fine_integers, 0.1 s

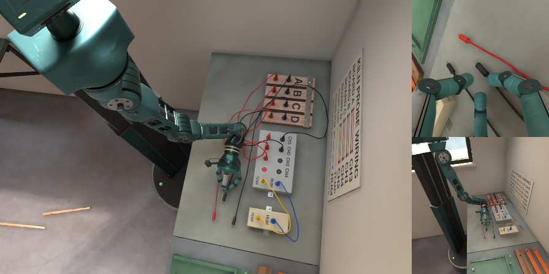R 347 47 51, 36 -62 -70, -33 62 -71, 24, tips 0 -20 152, 18 10 152, -18 10 152. Base. Camera 550 -42 1247, -33 15 -93, 70 70 -14
34696,4659,5147,-6801,26339,-11015,2417,0,-2009,15222,1774,1024,15247,-1782,1029,15231,0,0,0

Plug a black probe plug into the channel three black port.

34727,4446,4926,-7150,26036,-11296,2408,0,-2032,15259,1804,1021,15250,-1790,1041,15219,-4,-3,2
